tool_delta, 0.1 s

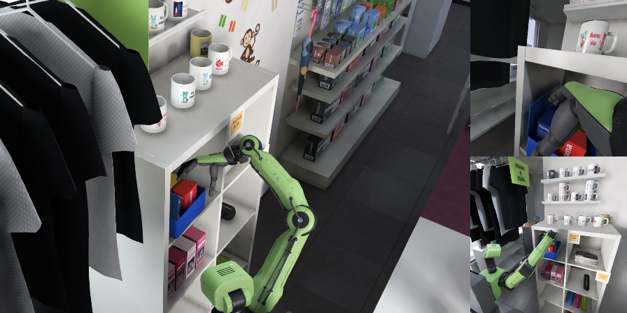R -24 1189 1413, -36 85 -39, -92 -28 26, 96, tips 15 -11 123, 21 104 125, 4 105 126, -13 106 122. Camera 2550, 5 60 80, 100 -9 0

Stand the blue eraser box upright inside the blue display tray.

R513472485502503496499t500500500i500500500m500500500r500500500
